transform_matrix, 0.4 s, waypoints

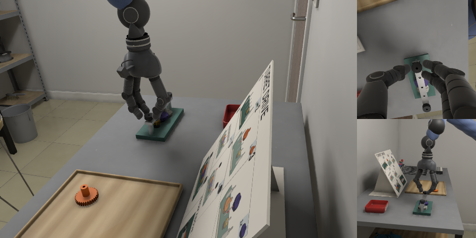R 710 -60 908, 1 0 -100, -80 60 -1, 27, tips 0 -25 176, 15 24 178, -15 24 178. Base. Camera 795 -805 1282, -1 88 -48, 100 -4 -8
matrix: -0.597 -0.802 0.005 0.710 -0.802 0.597 -0.004 -0.060 0.001 -0.007 -1.000 0.908; gripper: 0.027; thumb: 0.000 -0.025 0.176; index: 0.015 0.024 0.178; middle: -0.015 0.024 0.178
base: 0.000 0.000 0.000

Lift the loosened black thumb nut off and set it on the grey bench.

matrix: -0.992 -0.130 0.000 0.709 -0.130 0.992 -0.004 -0.061 0.000 -0.004 -1.000 0.907; middle: -0.015 0.023 0.178
